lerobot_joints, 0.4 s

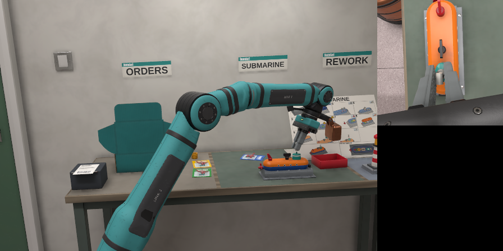R joints 78 31 64 7 109 19, 257 -786 919, 3 42 -91, 99 -10 -1, 13. Base. Camera -933 -1 1310, 94 -27 -20, -29 -96 -5
{"j1.pos": 77.9, "j2.pos": 31.1, "j3.pos": 63.5, "j4.pos": 7.4, "j5.pos": 109.2, "j6.pos": 19.0, "grip.pos": 12, "forward.pos": 0.0, "left.pos": 0.0, "turn_left.pos": 0.0}

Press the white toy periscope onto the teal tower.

{"j1.pos": 78.0, "j2.pos": 30.9, "j3.pos": 64.5, "j4.pos": 7.8, "j5.pos": 108.0, "j6.pos": 18.7, "grip.pos": 0, "forward.pos": 0.0, "left.pos": 0.0, "turn_left.pos": 0.0}
